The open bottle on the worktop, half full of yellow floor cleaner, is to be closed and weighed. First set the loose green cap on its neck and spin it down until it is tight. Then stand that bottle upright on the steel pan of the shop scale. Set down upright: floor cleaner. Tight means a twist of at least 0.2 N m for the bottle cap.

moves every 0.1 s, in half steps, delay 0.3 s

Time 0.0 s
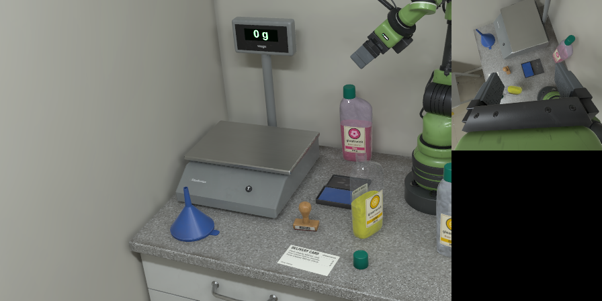C528 R560647627444569545558494581094

hold
R498506491499500498500
R494516479498498494500
R488534456495498491500
R480554431492496483500
R473574406490494478500
R468588387487492474500
R465596377485492471500
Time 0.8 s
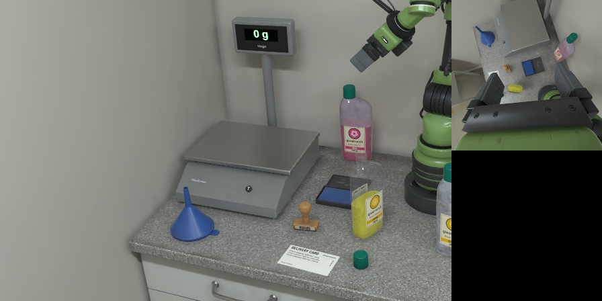C528 R559649624445571544557494582094

R465600371483492473500
R464602370482492471500
R463602368482490471500
R464606372482490471500
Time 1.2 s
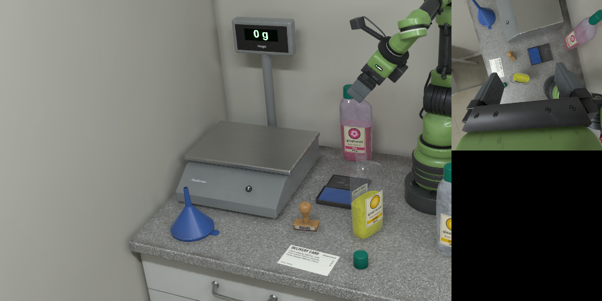C528 R554662608454580538553491584094

R467610380480490472500
R473616396480490472500
R478624412480490472500
R483630434480490472500
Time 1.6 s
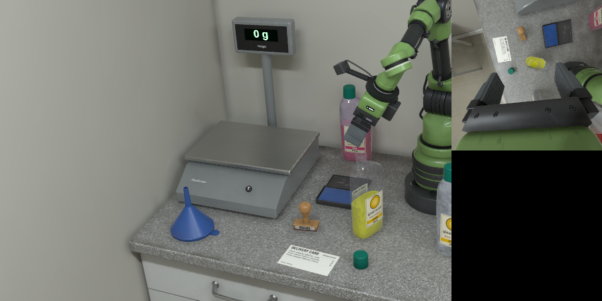C528 R548678587466590529548491587094

R491632454480490475500
R496632473481490477500
R500632484482490478500
R502630493484492480500
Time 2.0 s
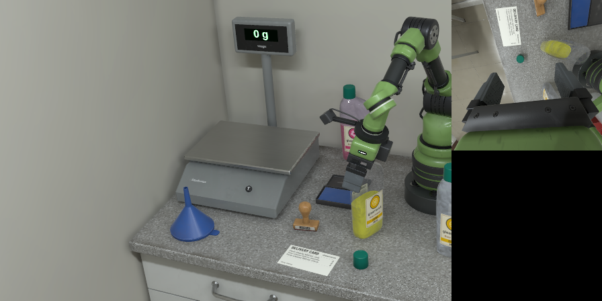C528 R545695573478596519543492590094

R503624497485492481500
R504606499485494484500
R503580500488496489500
R502550499492496493500
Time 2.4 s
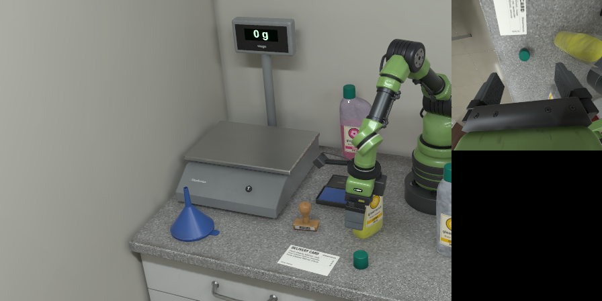C528 R544720568491599508536496593094

R500528500496498495500
R502514499
hold
R500502500
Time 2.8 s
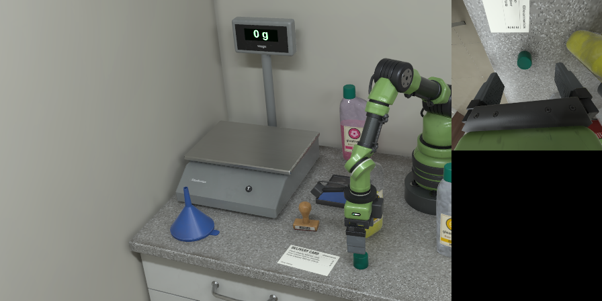C528 R544734568499600501533500594094

hold
hold
R497516497500500500462
R496534495
R497558493
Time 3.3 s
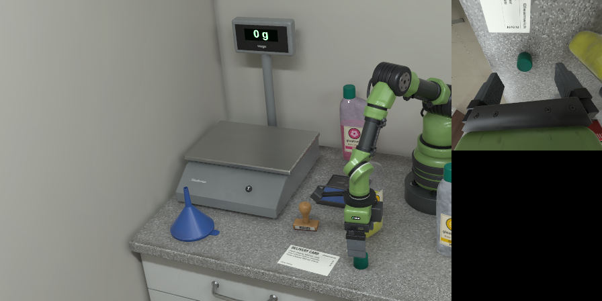C528 R544736568500600500533500594094

R498568494
R497564497
R500550500
R500530500
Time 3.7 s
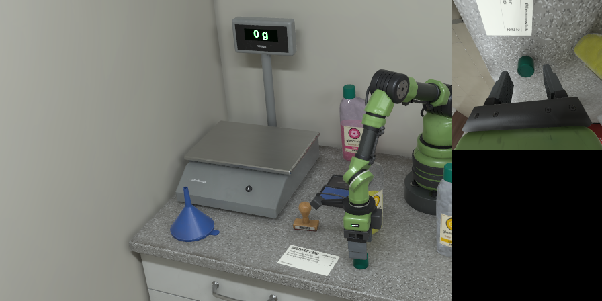C528 R544741567500600500533500594056

hold
hold
R500500500500500500460
R500500500500500500460
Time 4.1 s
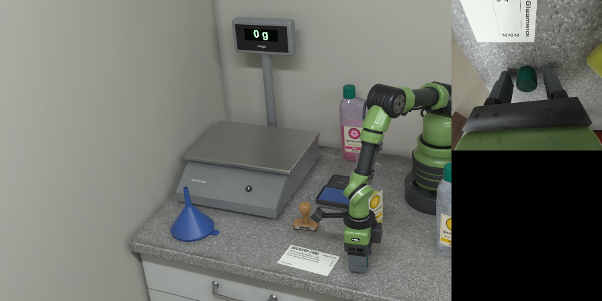C528 R544750567500600500533500594056

R500500500500500500460
R500500500500500500490
R500500500500500500490
R500500500500500500490
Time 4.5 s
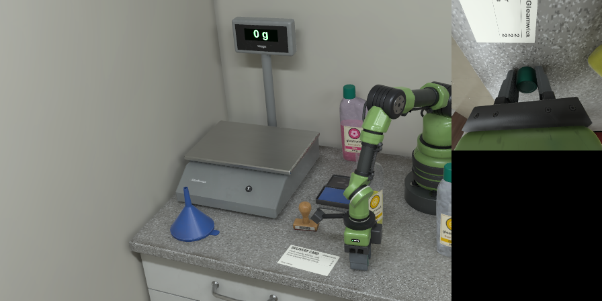C528 R544750567500600500533500594033

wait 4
R500484500498498501500
R499462498495496504500
R499428498492492509500
R496398498489488512500
R496372498487486516500
R496356498485484517500
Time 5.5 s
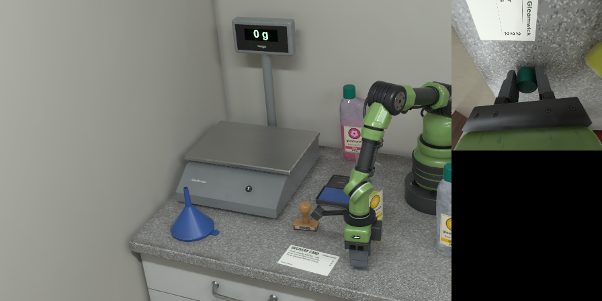C528 R544747566499600499532502595033

R500346503485482520500
R503342510484482521500
R510344525482482525500
R518348542481482528500
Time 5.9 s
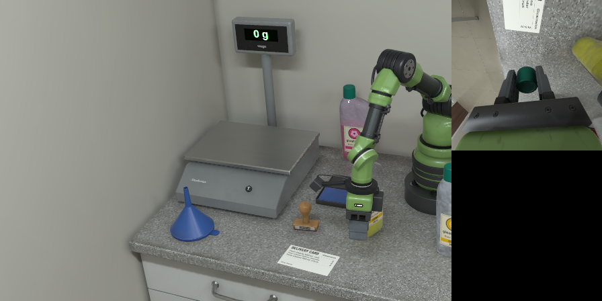C528 R543726566490599491524511597033

R529364564484482531500
R538386585488484530500
R547418603496484527500
R552448612502486522500
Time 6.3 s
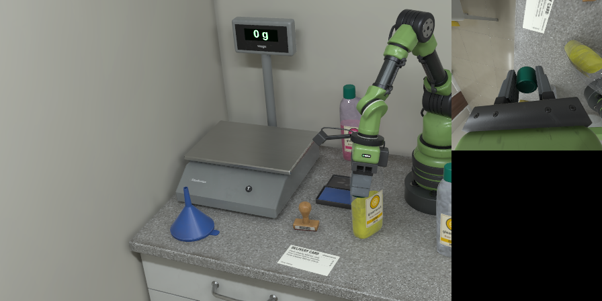C528 R544704569480596480513522597033

R553474614508488517500
R550492606513490513500
R540500588512492508500
R529502564509494505500
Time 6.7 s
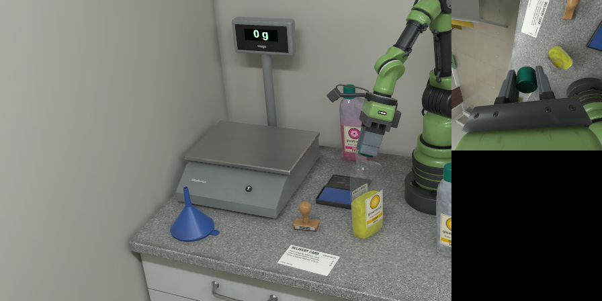C528 R552688586466590473499528596033

R517502540
R510502522504498502500
R506502511503500500500
hold
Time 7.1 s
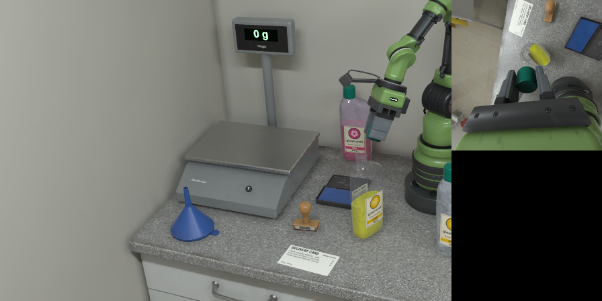C528 R559687600462590477493522597033

R501500502
hold
hold
hold
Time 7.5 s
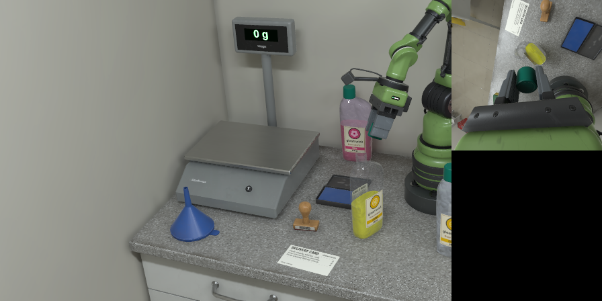C528 R560687602462590478493521598033

hold
R489504493502500496500
R478510489505500493500
R466520481507500489500
R461530477508500488500
R468530480507500489500
R479526486504500492500
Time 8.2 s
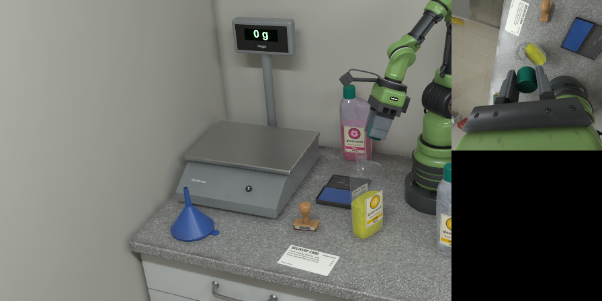C528 R558688601464591479493520598033

R487518493
R491512495
R491506495
R491504495
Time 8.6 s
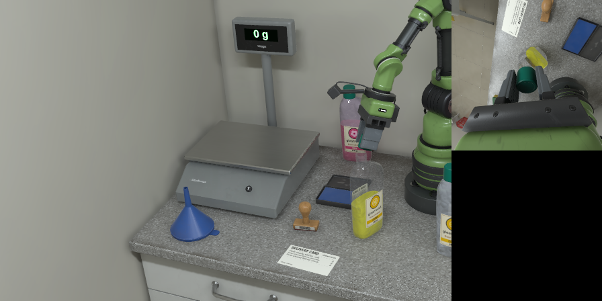C528 R553692598470594483494517598033

R489502493502500499500
R489502493503500495500
R491502495507500487500
R495506497512500477500
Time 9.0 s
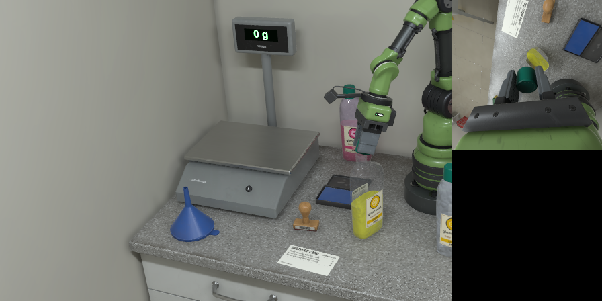C528 R552694597470594482494517598033

R497510500519500469500
R500512500522500464500
R501516502522500464500
R501520502519500469500
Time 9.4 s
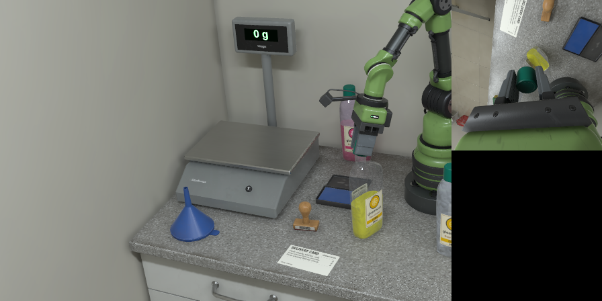C528 R550694596476596486495514599033

R501522502512500480500
R500522500
R500520500
R500516500
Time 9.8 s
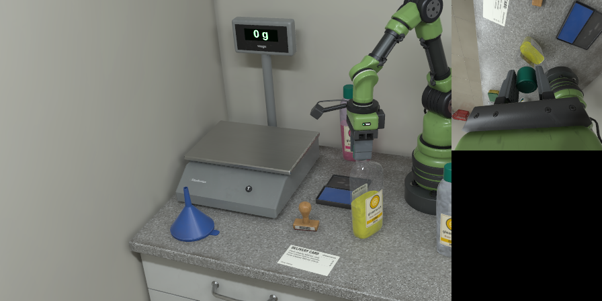C528 R550696596493600496497504600033

R500512500
hold
hold
hold
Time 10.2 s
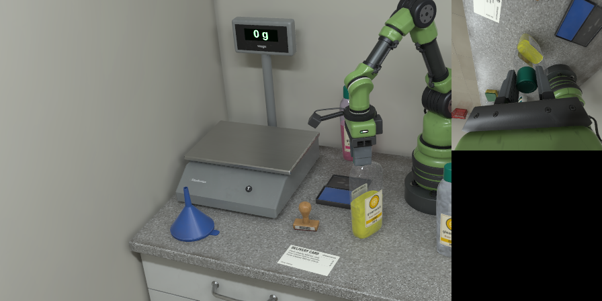C528 R550700596500600500497500600033

R500510500500524500500
R500512500500554500500
R500512500500592500500
R500512500500620500500
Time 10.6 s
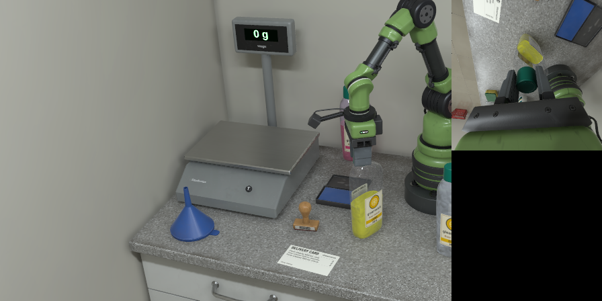C528 R550700596500600500497500600033

R500512500500638500500
R500512500500646500500
R500512500500648500500
R500512500500648500500
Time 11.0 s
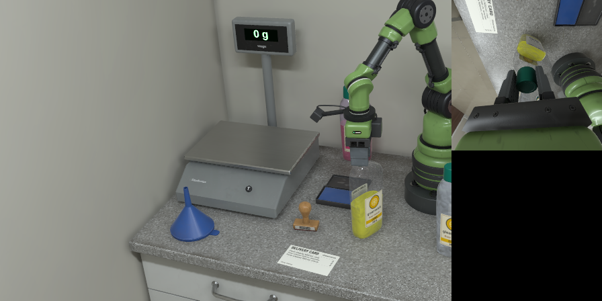C528 R550700596500600500536500593033

R500512500501648502500
R500512500501648502500
R500514500501650502500
R501514502500650500500
